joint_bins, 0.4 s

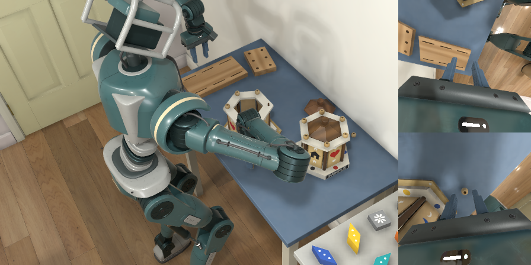R joints 84 61 -116 138 -116 71 -51, 271 -215 44, 0 0 -100, -74 -67 0, 36. L joints 112 50 -101 130 -75 85 -13, 331 166 232, 0 0 -100, -100 2 0, 36. Torso joints 405. Base. Camera -323 -1111 1413, 28 61 -74, 84 -53 -12

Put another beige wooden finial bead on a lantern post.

128 128 128 128 128 128 128 84 137 173 123 123 127 146 81 83 128 128 128 128
